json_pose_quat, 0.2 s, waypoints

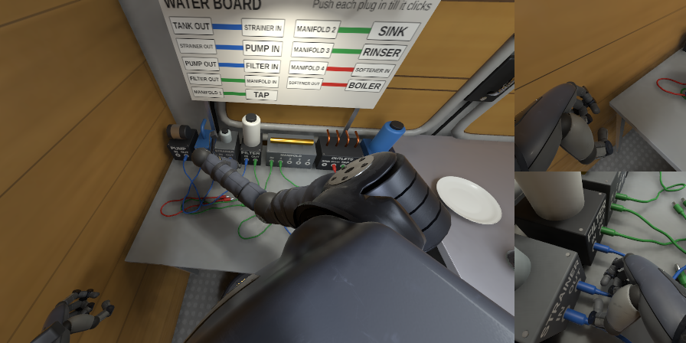R 575 -302 36, 51 -21 -83, -71 -65 -27, 12, tips 17 28 106, 17 66 108, 7 44 74, -10 41 64, -22 39 58. L 369 242 152, 18 -46 -87, -93 -36 0, 14, tips 17 -27 106, 17 -67 108, 7 -43 75, -10 -40 66, -22 -39 59. Base. Head -43 54. Camera 104 -50 703, 43 -40 -81, -68 -73 0
{"right": {"position": [0.575, -0.302, 0.036], "rotation": [0.019, -0.861, 0.419, -0.288], "gripper": 0.012, "thumb": [0.017, 0.028, 0.106], "index": [0.017, 0.066, 0.108], "middle": [0.007, 0.044, 0.074], "ring": [-0.010, 0.041, 0.064], "little": [-0.022, 0.039, 0.058]}, "left": {"position": [0.369, 0.242, 0.152], "rotation": [0.145, 0.798, -0.544, 0.212], "gripper": 0.014, "thumb": [0.017, -0.027, 0.106], "index": [0.017, -0.067, 0.108], "middle": [0.007, -0.043, 0.075], "ring": [-0.010, -0.040, 0.066], "little": [-0.022, -0.039, 0.059]}, "base": [0.000, 0.000, 0.000], "head": [-0.753, 0.948]}

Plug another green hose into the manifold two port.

{"right": {"position": [0.570, -0.300, 0.043], "gripper": 0.011, "middle": [0.007, 0.044, 0.075], "ring": [-0.010, 0.041, 0.065], "little": [-0.021, 0.039, 0.058]}, "left": {"index": [0.017, -0.066, 0.108], "little": [-0.021, -0.039, 0.059]}, "head": [-0.750, 0.948]}
